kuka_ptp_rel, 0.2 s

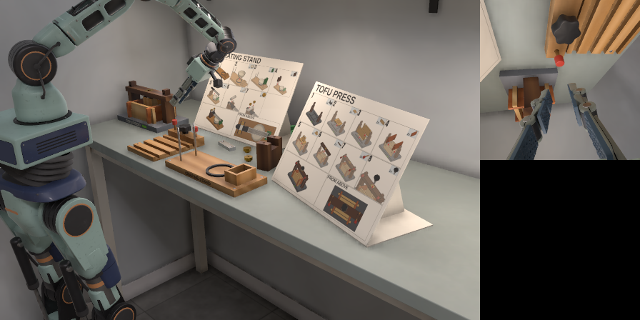R joints 24 55 11 76 29 75 49, 561 6 141, -15 67 -73, -98 -20 2, 30. Torso joints 453. Base. Camera -738 -1237 612, 74 56 -37, 59 -81 -5

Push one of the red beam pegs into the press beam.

PTP_REL {A1 1.83, A2 2.80, A3 0.34, A4 0.49, A5 0.52, A6 -1.14, A7 -4.20}
